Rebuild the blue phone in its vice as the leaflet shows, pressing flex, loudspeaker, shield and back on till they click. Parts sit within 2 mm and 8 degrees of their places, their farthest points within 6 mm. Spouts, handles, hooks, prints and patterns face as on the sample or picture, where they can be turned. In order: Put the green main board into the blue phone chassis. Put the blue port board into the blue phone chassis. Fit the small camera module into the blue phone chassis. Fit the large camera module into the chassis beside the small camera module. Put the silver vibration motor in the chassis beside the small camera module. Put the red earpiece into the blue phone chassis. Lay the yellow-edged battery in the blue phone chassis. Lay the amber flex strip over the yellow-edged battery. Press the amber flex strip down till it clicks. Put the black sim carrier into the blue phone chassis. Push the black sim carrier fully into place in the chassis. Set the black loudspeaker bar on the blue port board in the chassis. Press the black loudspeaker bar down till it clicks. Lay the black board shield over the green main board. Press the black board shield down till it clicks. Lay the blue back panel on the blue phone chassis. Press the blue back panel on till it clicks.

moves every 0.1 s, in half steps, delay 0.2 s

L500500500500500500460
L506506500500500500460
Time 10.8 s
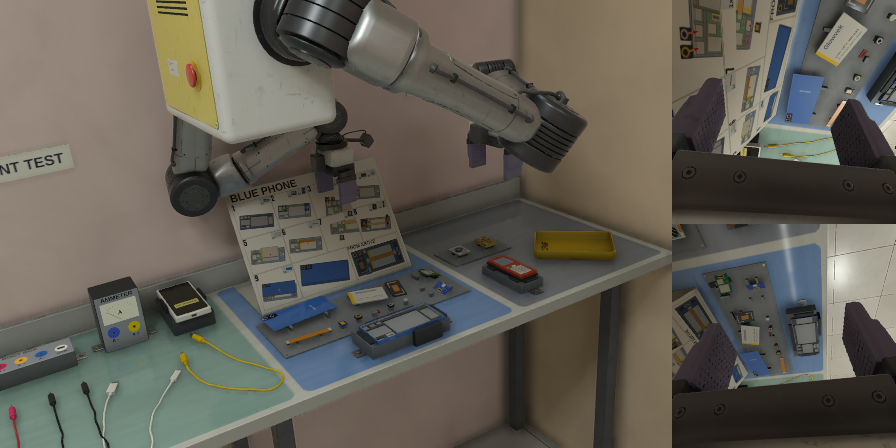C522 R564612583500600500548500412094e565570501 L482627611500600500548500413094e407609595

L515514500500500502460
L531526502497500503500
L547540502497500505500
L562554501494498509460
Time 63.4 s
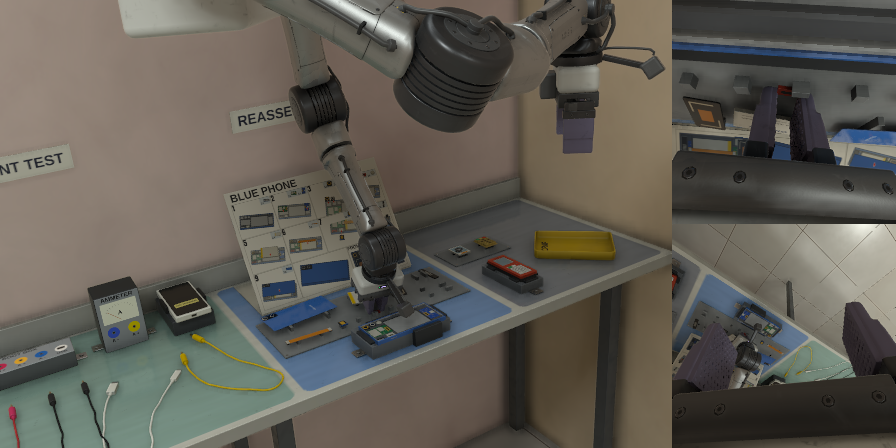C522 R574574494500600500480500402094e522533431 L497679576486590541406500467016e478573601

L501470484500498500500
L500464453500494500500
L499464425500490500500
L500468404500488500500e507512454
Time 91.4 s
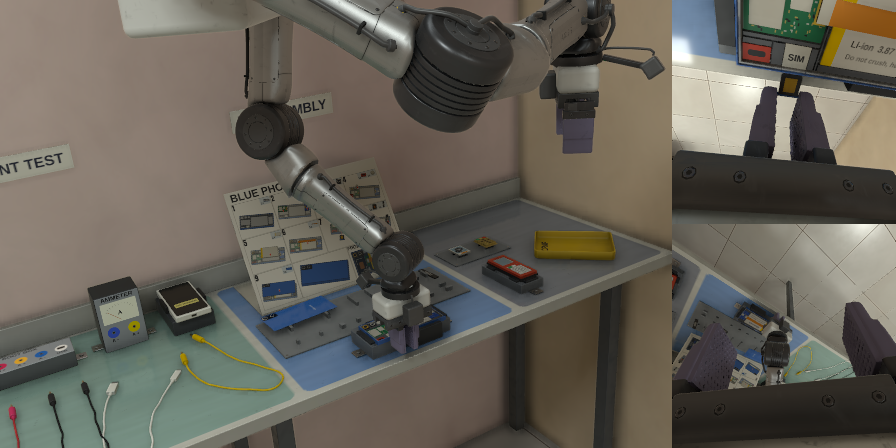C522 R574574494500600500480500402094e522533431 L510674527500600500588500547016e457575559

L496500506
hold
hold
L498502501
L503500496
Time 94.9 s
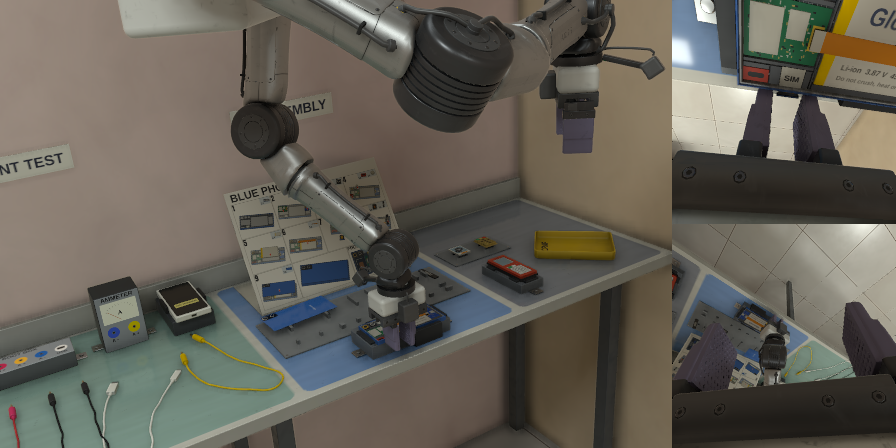C522 R574574494500600500480500402094e522533431 L508674529500600500588500547022e455574560

L482500491
L486500494
L491500500
L494500505
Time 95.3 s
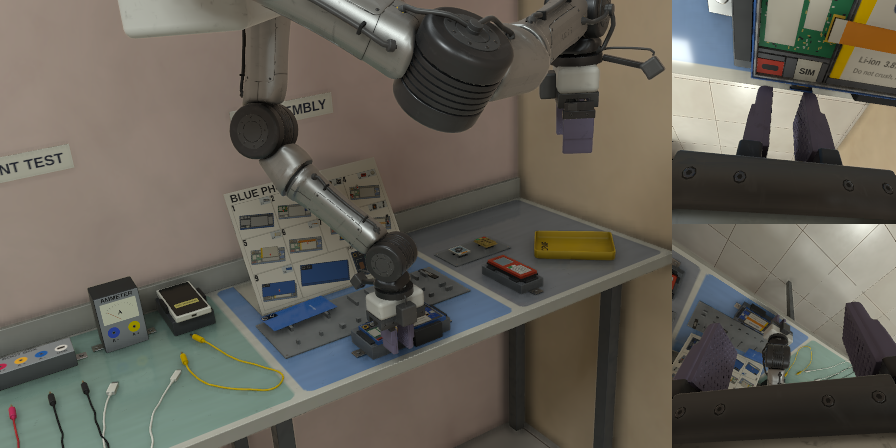C522 R574574494500600500480500402094e522533431 L506674527500600500588500547022e454574558

L494500510
L495502512e497502512
L492502515e496502515
L491502518
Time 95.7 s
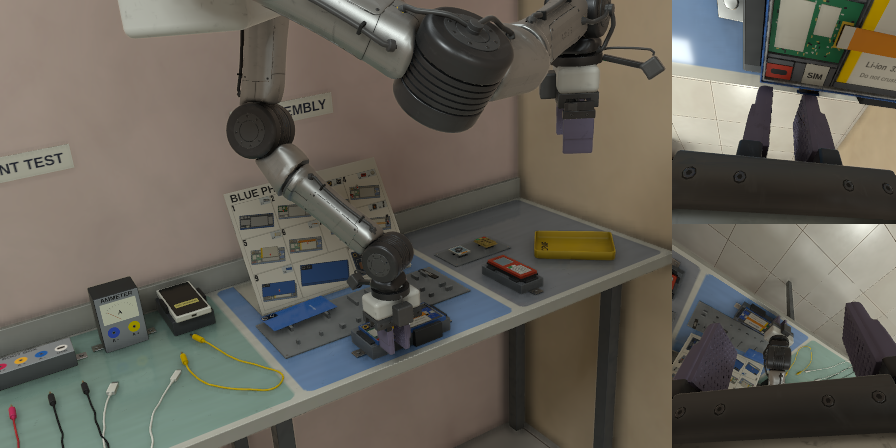C522 R574574494500600500480500402094e522533431 L505674527500600500588500547022e453574559

L491502518
L493502517
hold
hold
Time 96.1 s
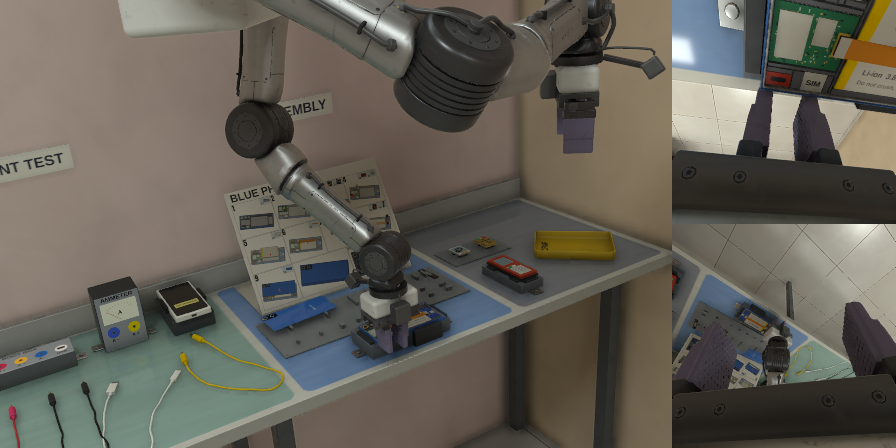C522 R575574494500600500480500402094e522533431 L505674528501600499588500547022e452574561

hold
L495502512
L498502505
L502502499
L504500494
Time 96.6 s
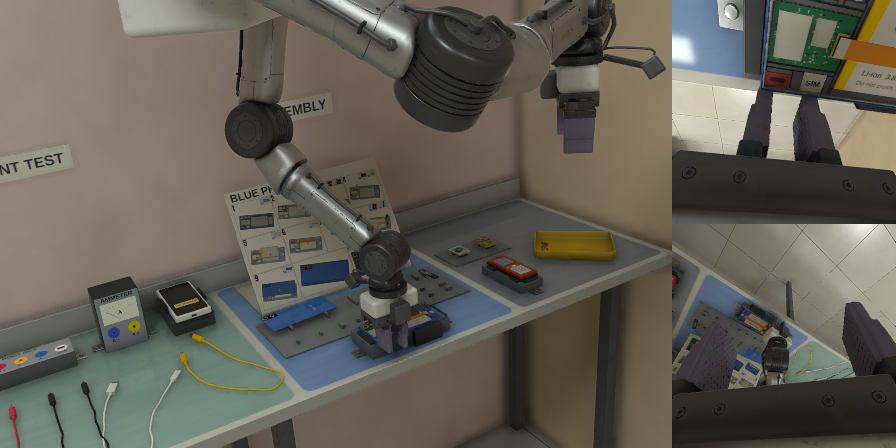C522 R575574494500600500480500402094e522533431 L505674528501600499588500547022e452574561

hold
hold
hold
L504494509500502500540
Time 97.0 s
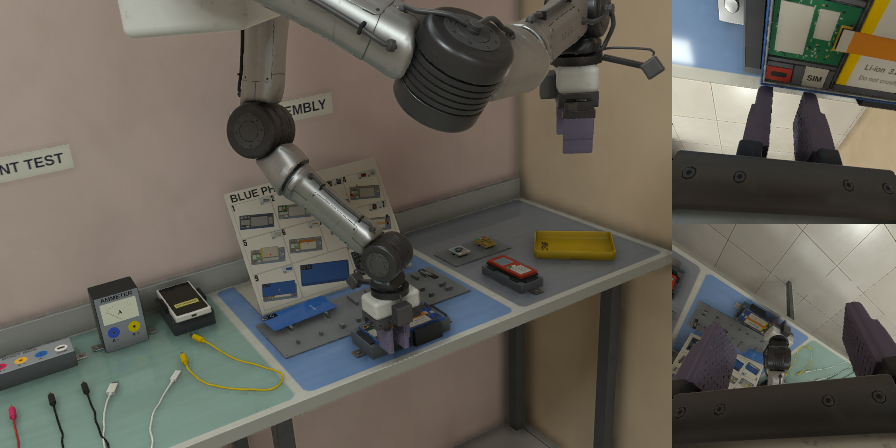C522 R574574494500600500480500402094e522533431 L505674527500600500588500547022e453574560

L508484521500506500540
L512474543500514500540
L517470563500524500540
L518472596503534501532e494504583
L526474599500544500500e505502598
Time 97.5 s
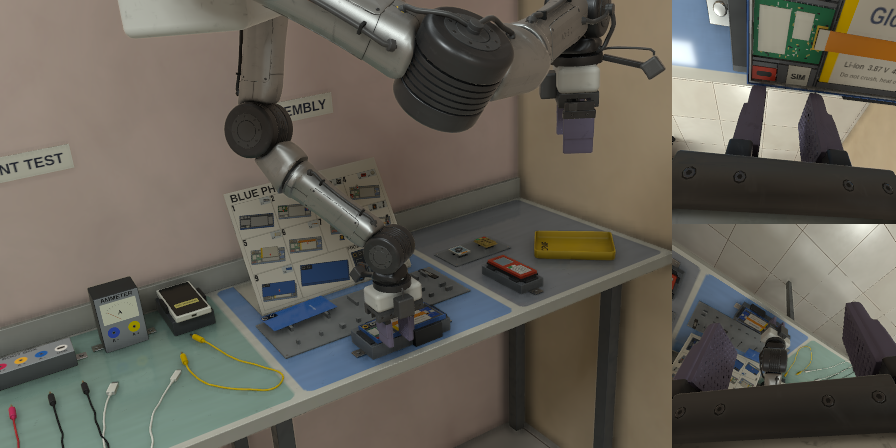C522 R575574493500600500480500402094e522533431 L508670532501600499591500541041e450574566

L531482596500550500500e519500602
L529494600500554500500e530498601
L530504601500556500500e537492598
L530510599500558500500e545488592
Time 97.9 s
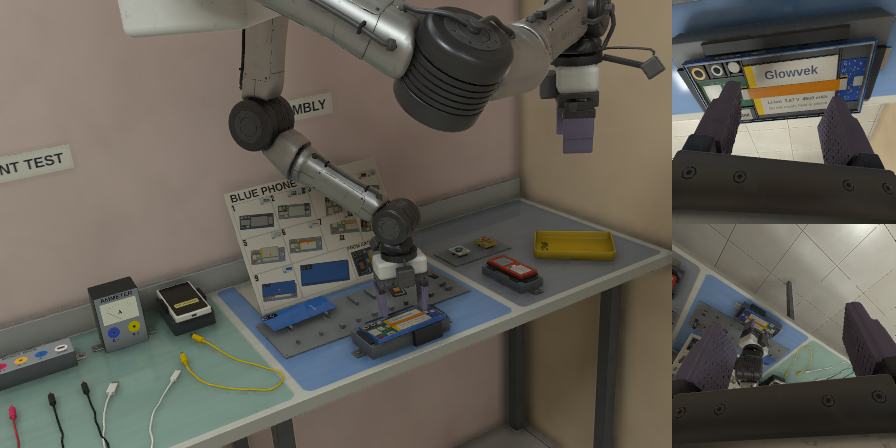C522 R574574494500600500480500402094e522533431 L513666553500600500600500510068e453574587

L531514600500558500500e549484587
L530518599500558500500e552482579
L529522600500558500500e555480571
L530524597500556500500
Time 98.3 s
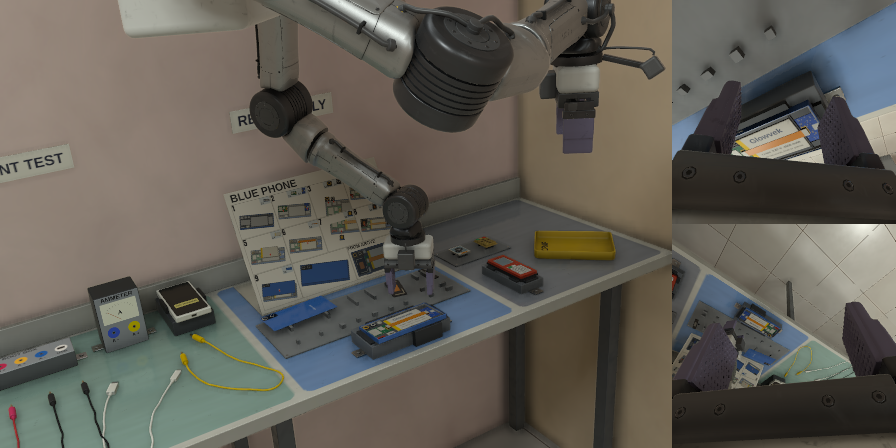C522 R574574494500600500480500402094e522533431 L518668571500600500596500473068e460572602

L530524599500554500500
L530522597500550500500
L526518594500544500500
L524514586500538500500
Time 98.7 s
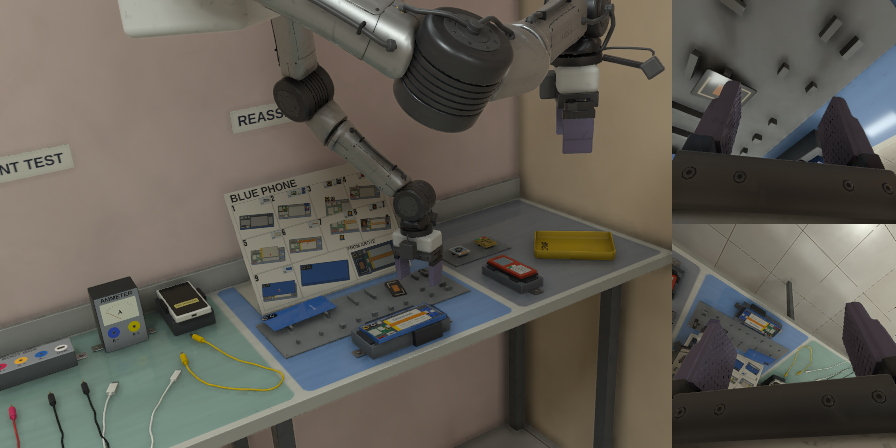C522 R574574494500600500480500402094e522533431 L524673592500600500578500437068e472568615

L519510566500528500500
L514504542500516500500
L507502523500508500500
L504500513500504500500
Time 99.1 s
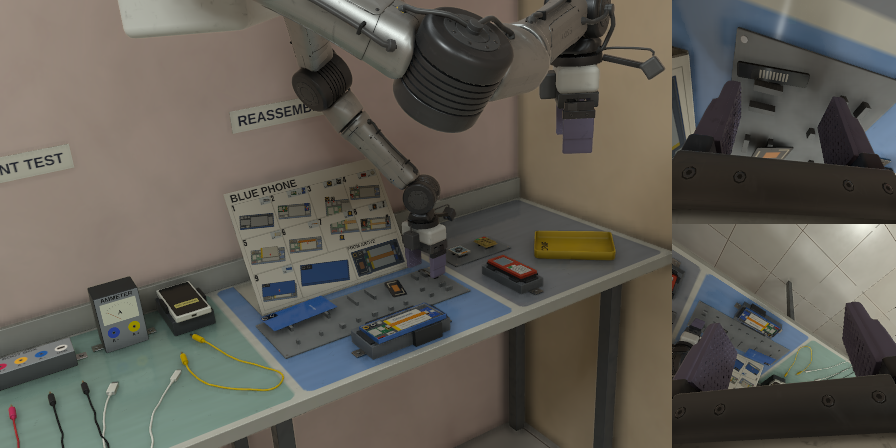C522 R574574494500600500480500402094e522533431 L530676610500600500557500418068e481564620

hold
L501500502
hold
hold
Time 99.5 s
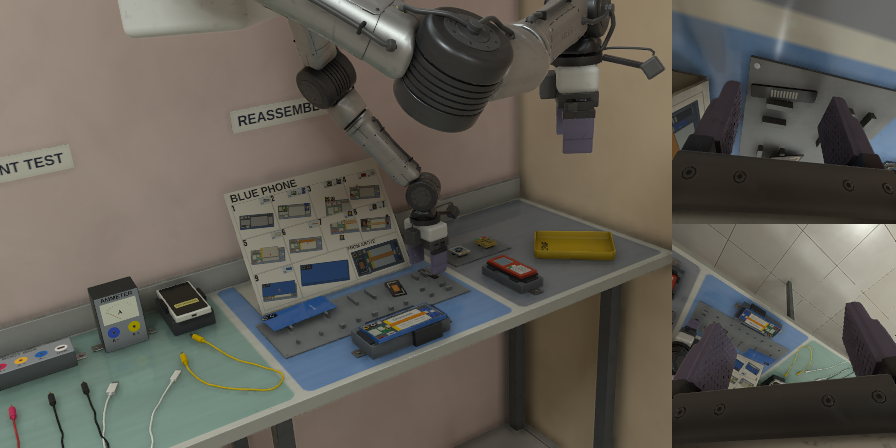C522 R574574494500600500480500402094e522533431 L531676613500600500554500416068e483564621

hold
L500512500500496500500
L501520502500492500500
L502522499500492500500
L502516499
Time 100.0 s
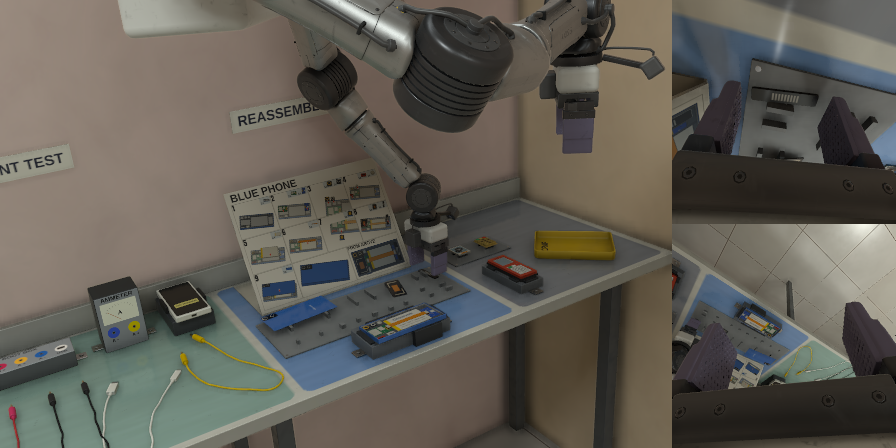C522 R574574494500600500480500402094e522533431 L531677614500600500556500417068e483564620

L500510500
L500506500
L500504500
hold
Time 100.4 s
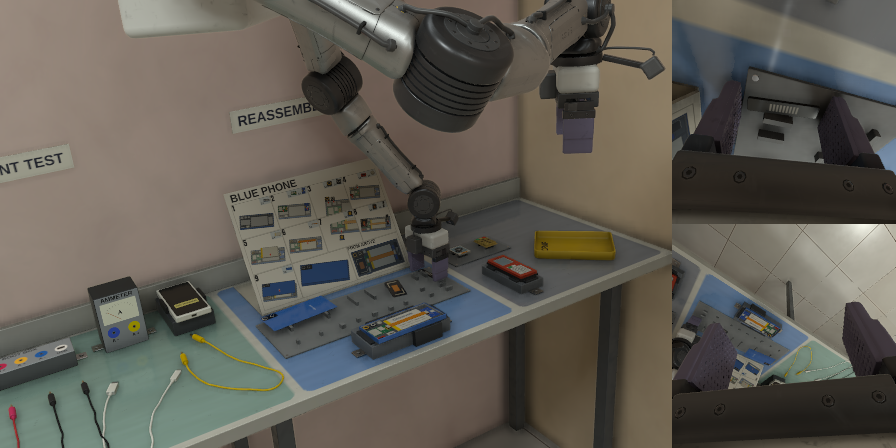C522 R574574494500600500480500402094e522533431 L531681613500600500558500418068e486566616

L500502500500500500487
hold
hold
hold
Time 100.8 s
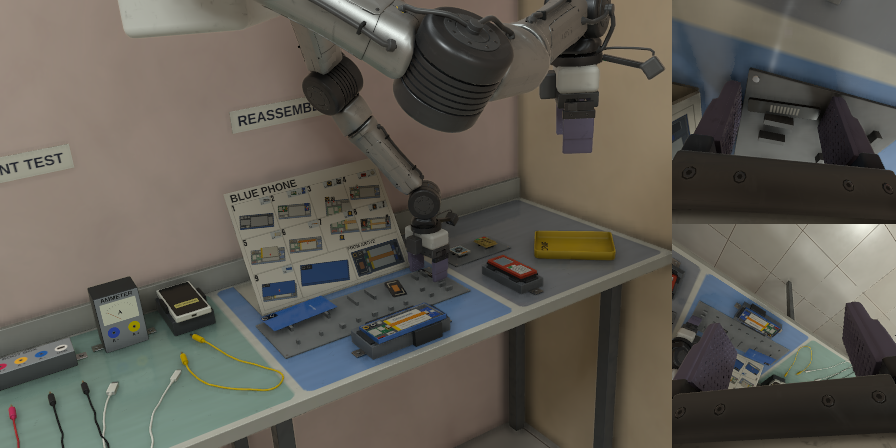C522 R574574494500600500480500402094e522533431 L531681614500600500558500418063e486566615

hold
hold
L501502497500500500496
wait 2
L501496497
L501488497
L499474489500502500500
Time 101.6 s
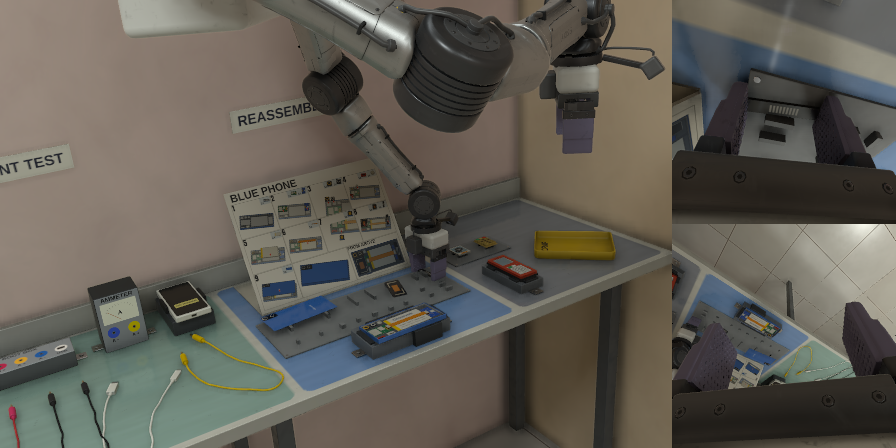C522 R574574494500600500480500402094e522533431 L531681614500600500558500419058e486566615

L497466475
L492464444500504500500
L491466413500506500500
L490472393500506500500e483508488
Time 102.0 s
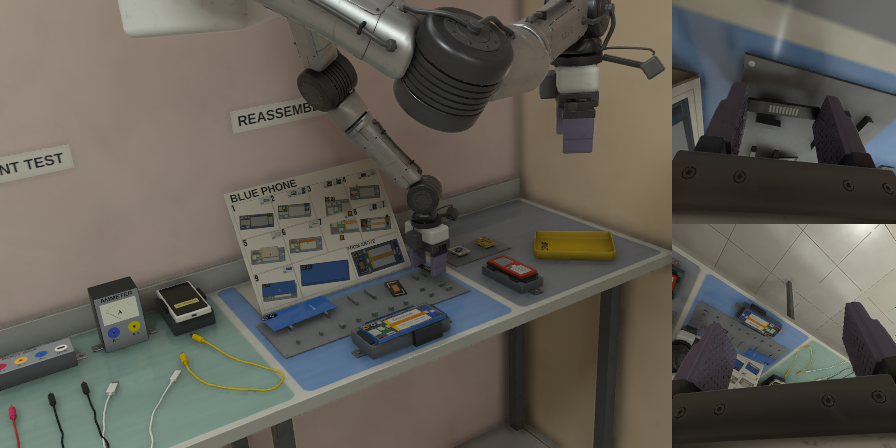C522 R574574494500600500480500402094e522533431 L531675610500600500557500418058e481564620

L490480389500504500500e490514476
L491484391500504500500
L490488389498506501500
L490494389500506500500
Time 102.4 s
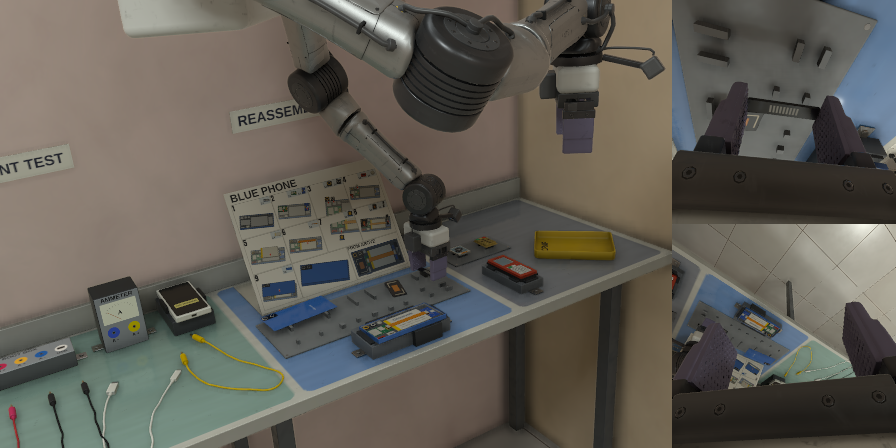C522 R574574494500600500480500402094e522533431 L529670591500600500554500416058e478566618

L492498393500506500500
L493506403500506500500
L492512419
L494516447500502500500
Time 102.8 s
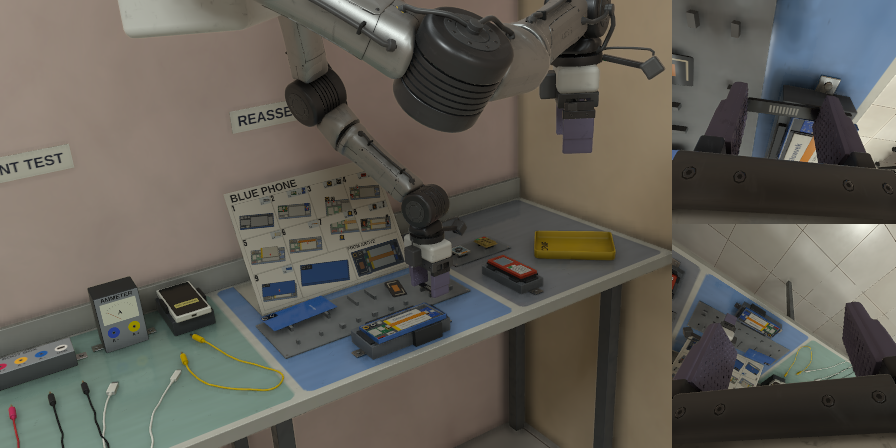C522 R574574494500600500480500402094e522533431 L527668568500600500551500414058e477571607

L498516474500502500500
L499512494
L499508498
L498508501
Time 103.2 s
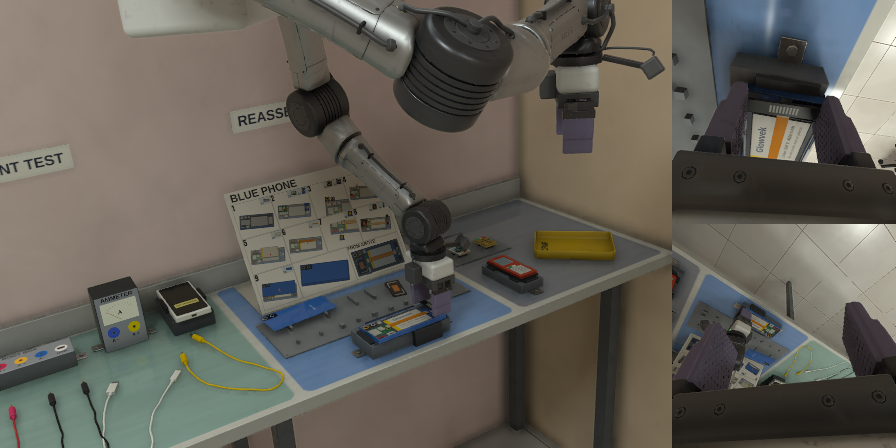C522 R574574494500600500480500402094e522533431 L526671556500600500549500413058e478574598

L498508501501500502500
hold
hold
hold
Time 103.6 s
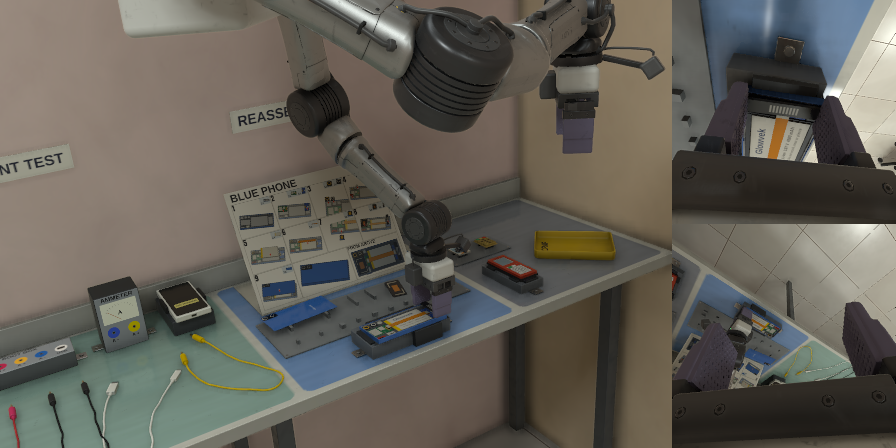C522 R574574494500600500480500402094e522533431 L526671555501600499548499412058e478574598

L498498501
L496488497
L497486479
L496492460
L495496436e507508463
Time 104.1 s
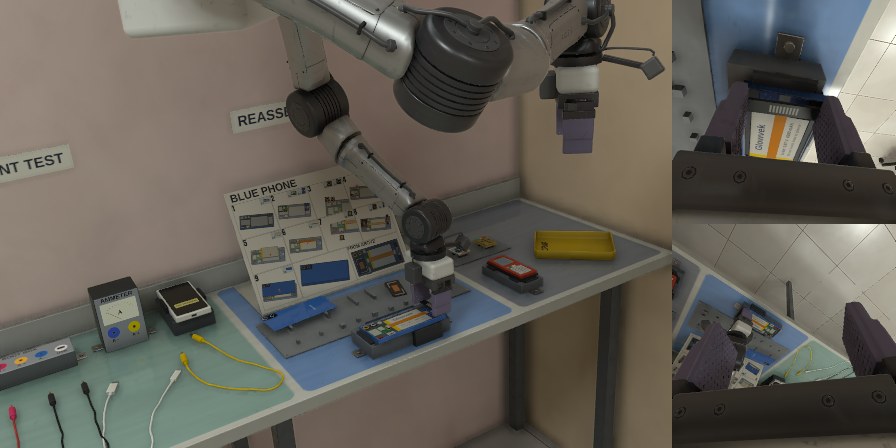C522 R574574494500600500480500402094e522533431 L526670554500600500548500412058e477574597

L493500427e508508454
L493500423e509508445
L492502424e508508443
L494506438
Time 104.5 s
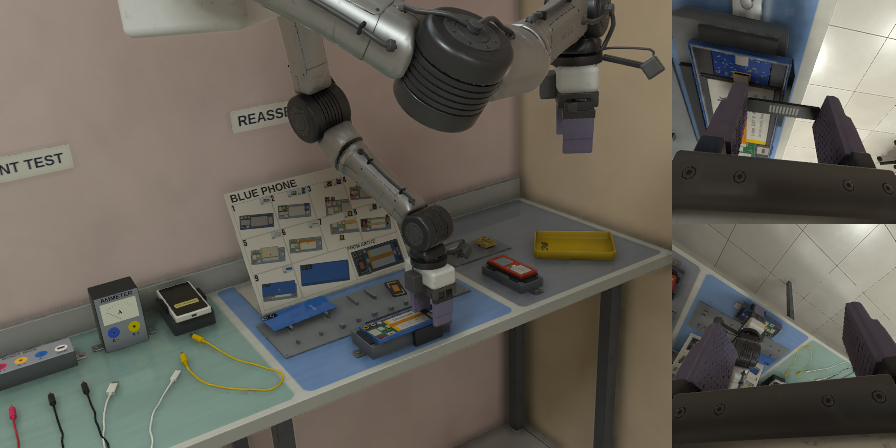C522 R574574494500600500480500402094e522533431 L525669542500600500548500412058e478575591

L497512462
L496518487
L496518500
L496510506
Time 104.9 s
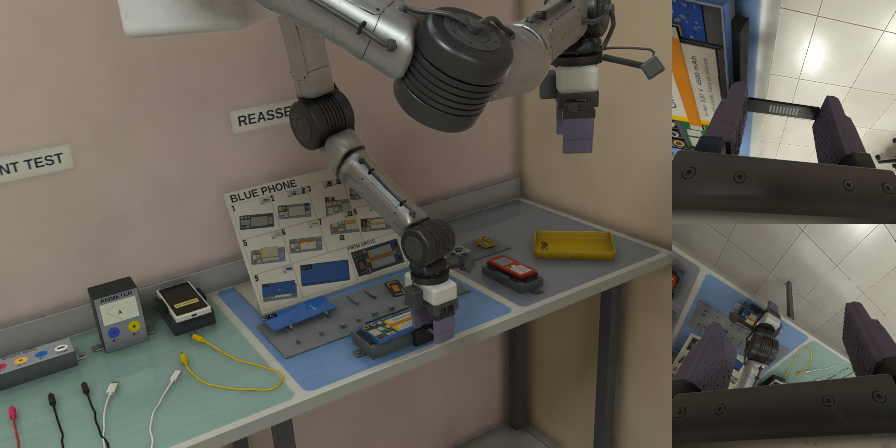C522 R574574494500600500480500402094e522533431 L523671531500600500548500412058e480576581

L498504505
L497502508
L495500507
L496500506
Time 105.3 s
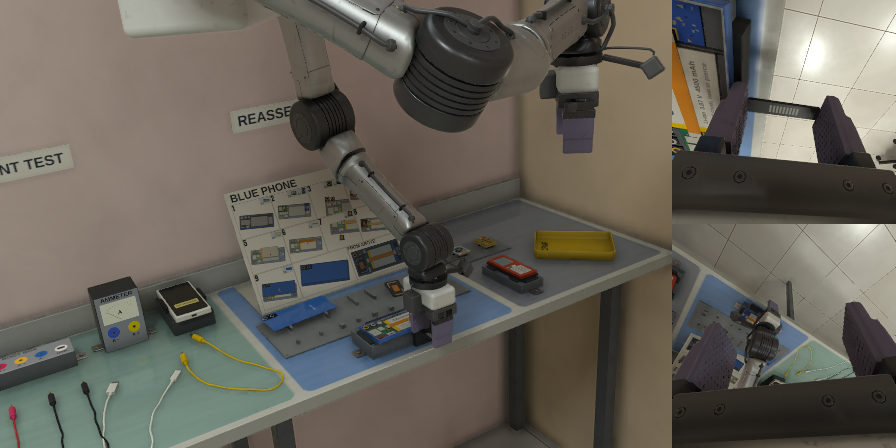C522 R574574494500600500480500402094e522533431 L523673532500600500548500412058e480576580

L498500505
L498500505
hold
hold
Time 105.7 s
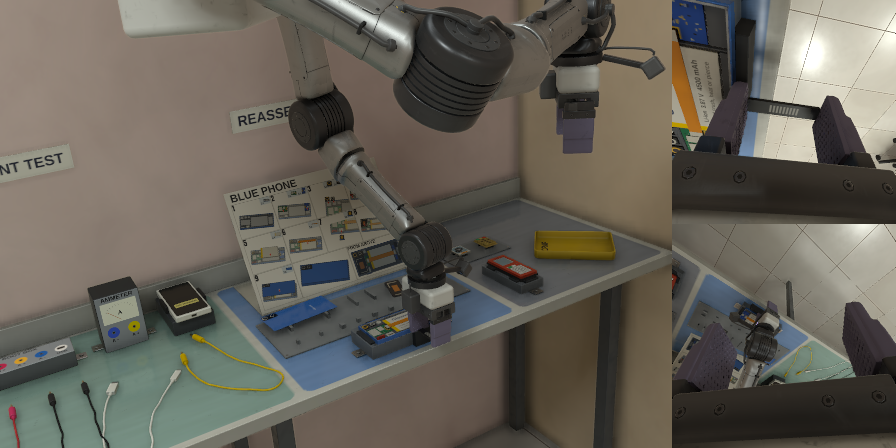C522 R574574494500600500480500402094e522533431 L522673532500600499548499412058e479576581

L500500500
L501500497
L504496494
L505490493
L504484500
L503482514
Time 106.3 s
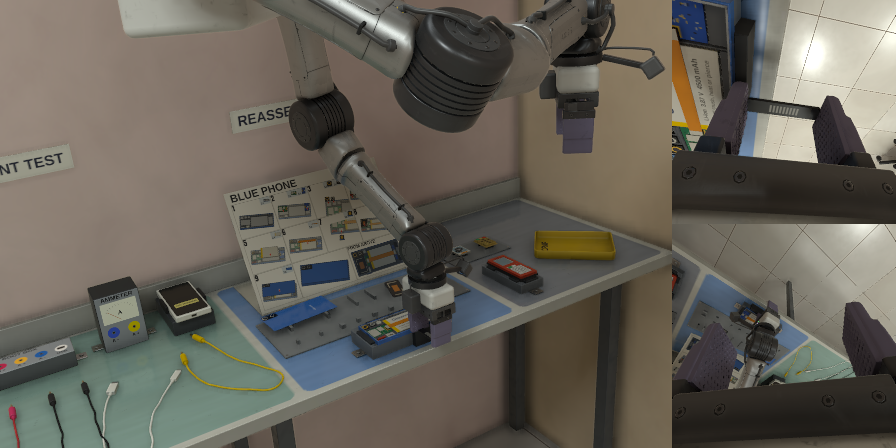C522 R574574494500600500480500402094e522533431 L522673532500600500548500412058e480576580

L504488540
L507496564
L509500578
L507502579
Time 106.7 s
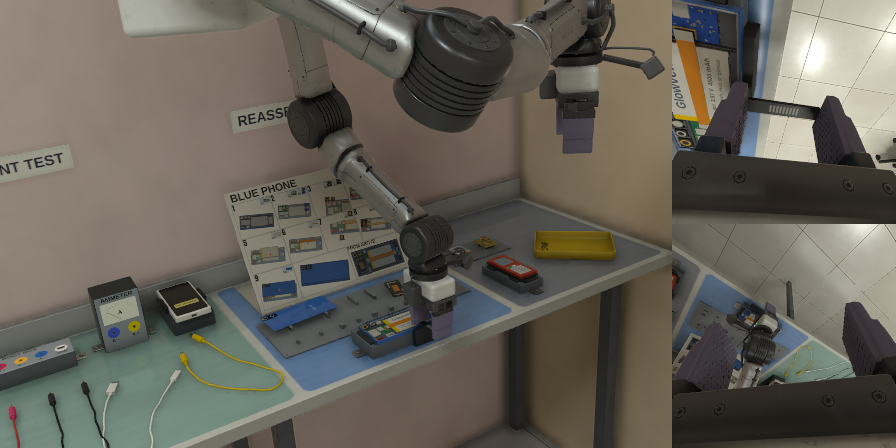C522 R574574494500600500480500402094e522533431 L524670537500600500548500412058e478576587

L506502571
L507504559e504490540
L504508536
L503512516
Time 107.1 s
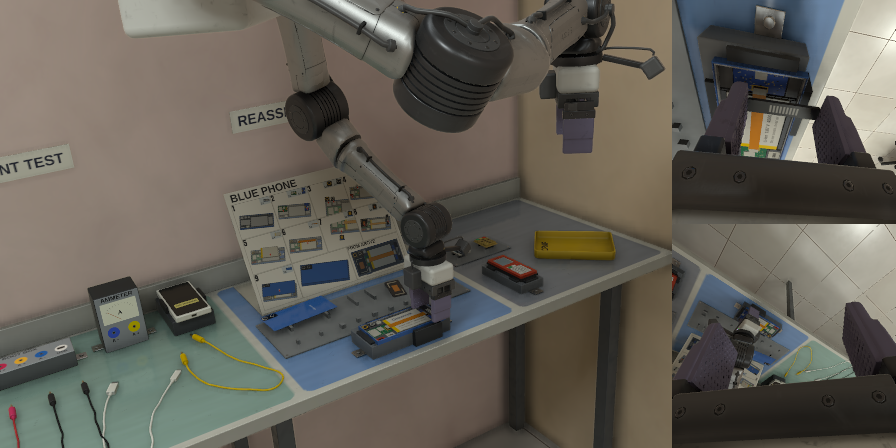C522 R574574494500600500480500402094e522533431 L525670551500600500548500412058e477574595

L499510503
L500506500
hold
hold
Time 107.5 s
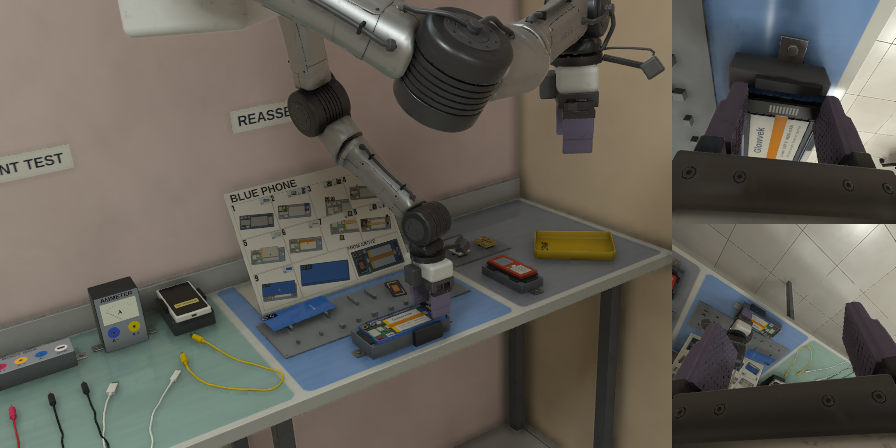C522 R574574494500600500480500402094e522533431 L525672556500600500548500412058e478574598

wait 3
L499502498
L501502497500500500510
L501500497500500500506
L500500500
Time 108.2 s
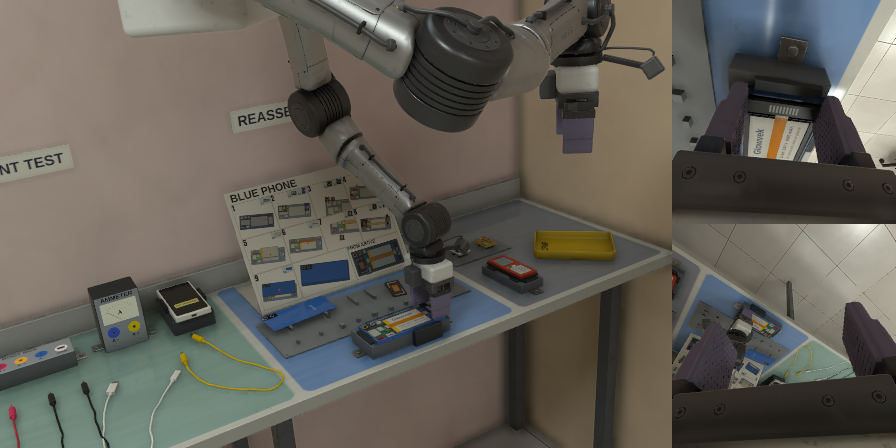C522 R574574494500600500480500402094e522533431 L525672556500600500548500412058e478574597

hold
hold
hold
hold
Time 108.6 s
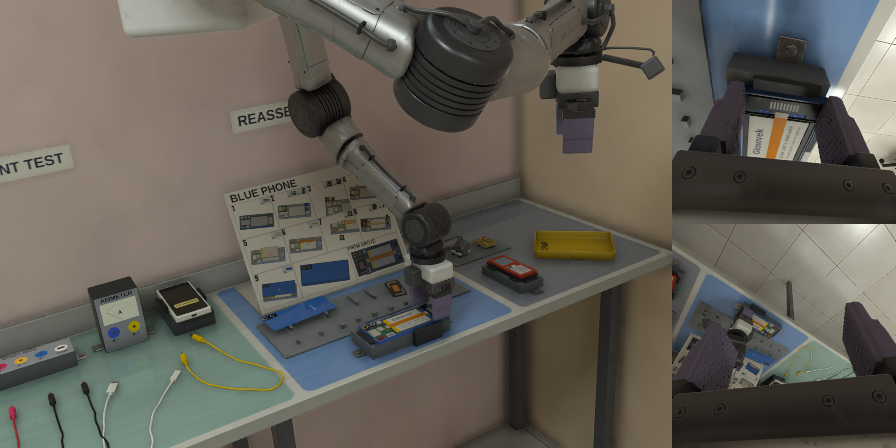C522 R574574494500600500480500402094e522533431 L525672556500600500548500412064e478574597

hold
L500498500
L500496500500500500480
L495498498
L488500495
L485500492
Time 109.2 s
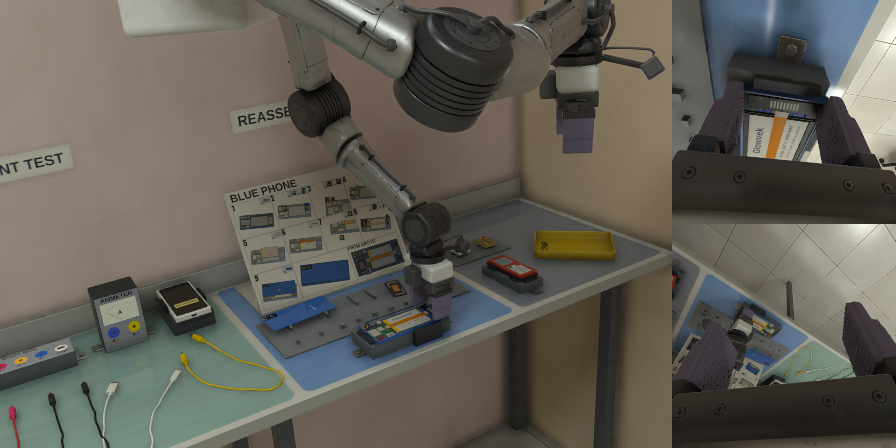C522 R574574494500600500480500402094e522533431 L525672555500600500548500412064e478574597

L486500494
L492502497
hold
L502502499
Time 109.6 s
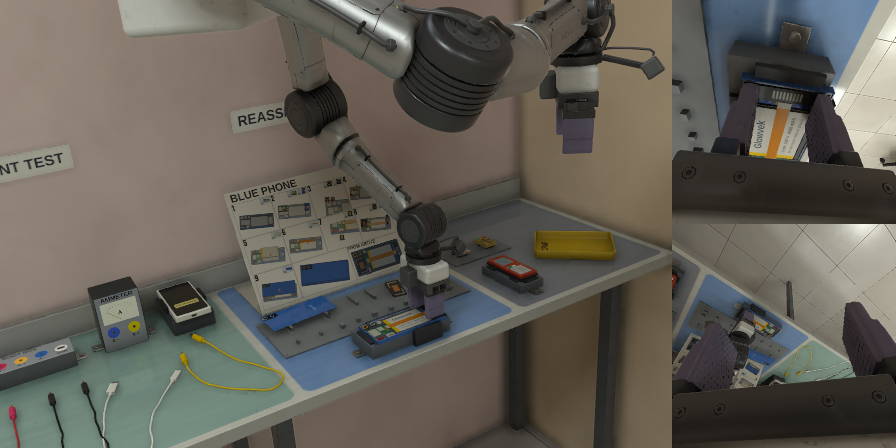C522 R574574494500600500480500402094e522533431 L523672554500600500548500412044e477574597

L502504499
L500508500
L498510501
L498514501
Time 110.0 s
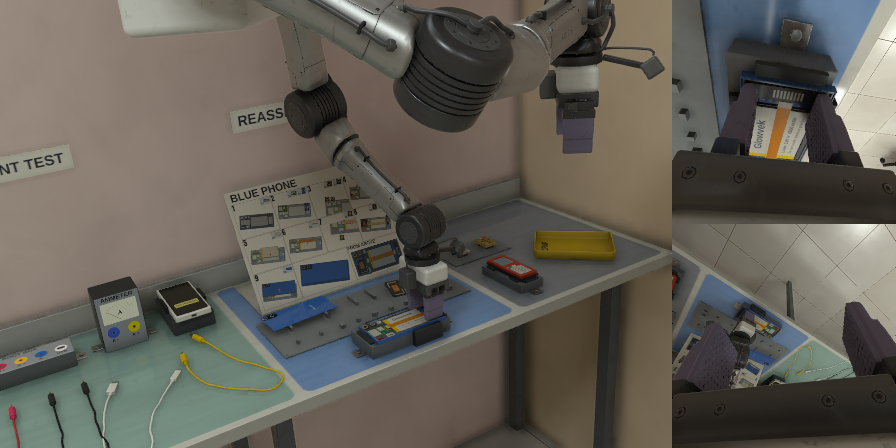C522 R574574494500600500480500402094e522533431 L523672554500600500548500412044e477574597

L498516501
hold
hold
L498516501
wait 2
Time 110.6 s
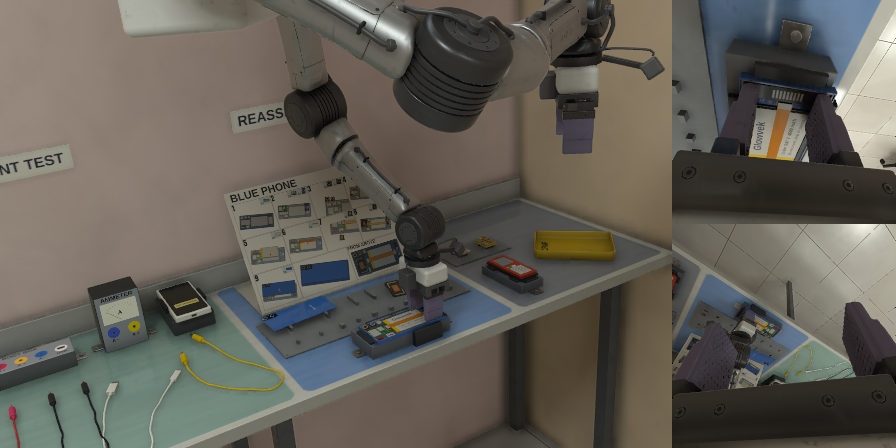C522 R574574494500600500480500402094e522533431 L523673554501600500548500412044e477574596

L498510501
L498504501501500502497
L498492501499504503497
L497480504497510504500
L494478516496532506500
L491482527495556509500
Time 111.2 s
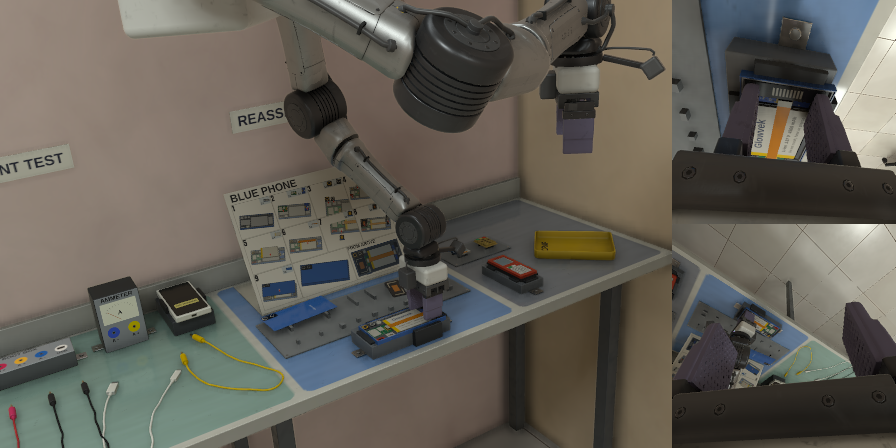C522 R574574494500600500480500402094e522533431 L523672554499600500547500412041e476574597

L488490539495570512500
L484498545496574515500
L483504553499576516500e544478541
L483506555501576515500e542478535
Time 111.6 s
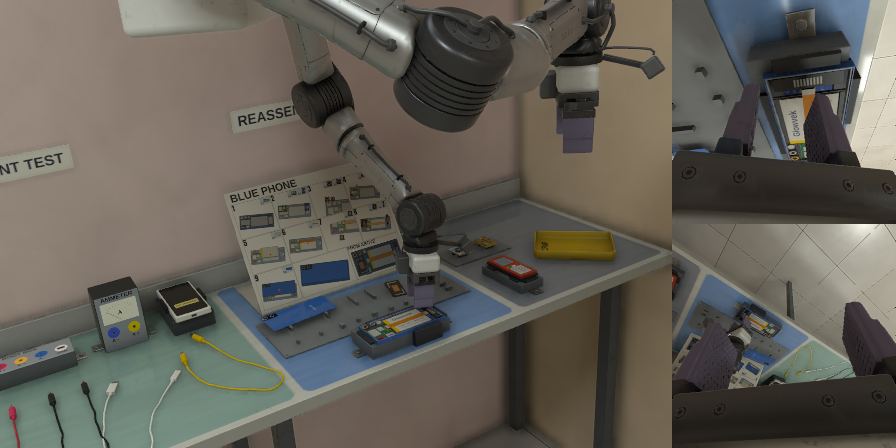C522 R574574494500600500480500402094e522533431 L520668560492600499508499400041e480571606

L481508561503578514500
L479510562504578513500
L481512565507576514500
L482512569509576513500
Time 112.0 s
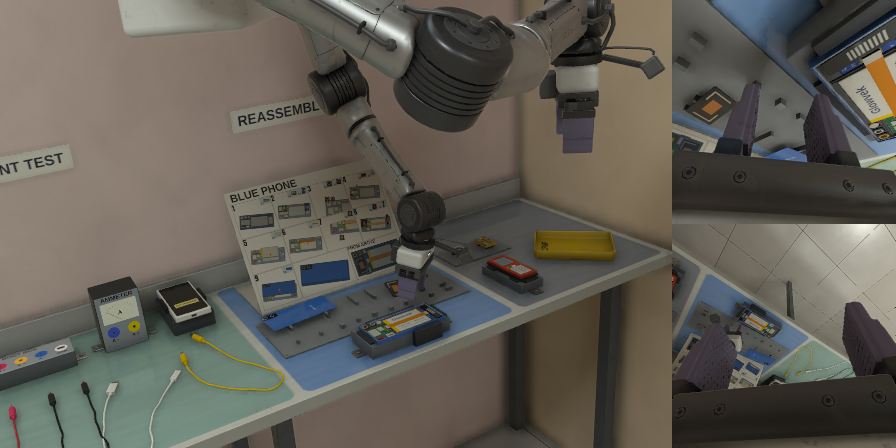C522 R574574494500600500480500402094e522533431 L516670574482598509447498415041e489566615

L484510568510572511500
L484510563508564507500
L488508548507546505500
L493504530506528504500
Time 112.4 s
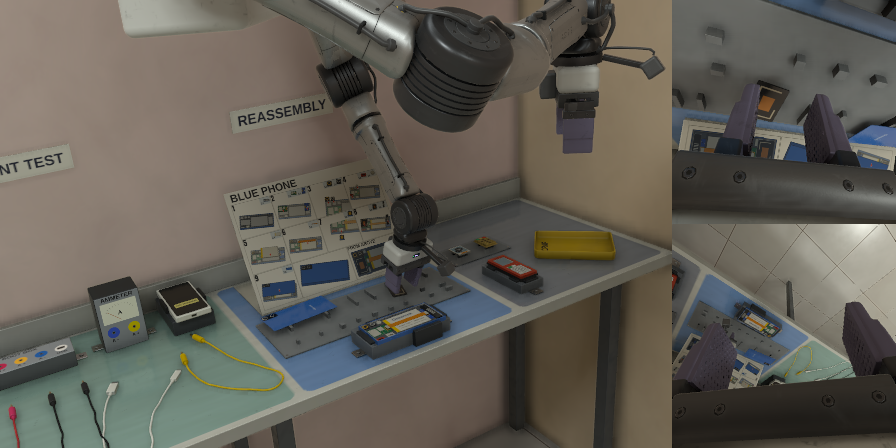C522 R574574494500600500480500402094e522533431 L512672588483596524412497452041e493563618

L496502515503514501500
L498500510500508500500
L499500507
hold
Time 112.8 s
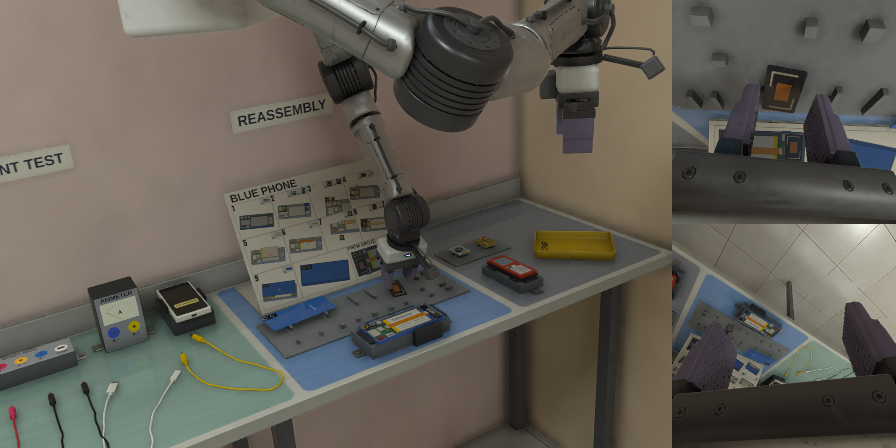C522 R574574494500600500480500402094e522533431 L511673592486595529406496465041e493563619

hold
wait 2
L498512501
L495524504497498499500
L496526506
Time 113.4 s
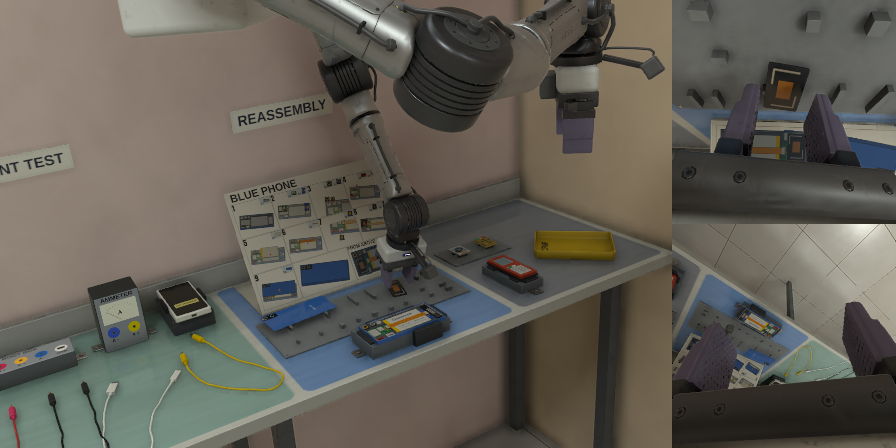C522 R574574494500600500480500402094e522533431 L511673593486595529406496466041e493563619

L497520508497500499500
L499514503497500499500
L498510501
hold
